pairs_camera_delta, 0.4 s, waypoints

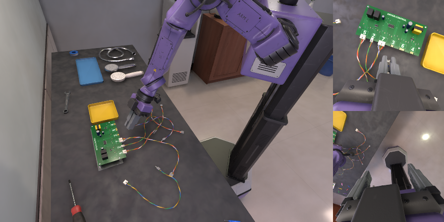R 83 -441 745, -8 73 68, 36 -61 70, 94. L -149 56 744, -48 82 31, -56 -56 61, 9. Camera 1421, 8 -73 -68

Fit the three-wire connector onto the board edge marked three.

R: position x=+0 y=+0 z=+0 | L: position x=-31 y=+24 z=+0 rotation rx=-0.3 ry=+8.7 rz=+4.9 grip=-9
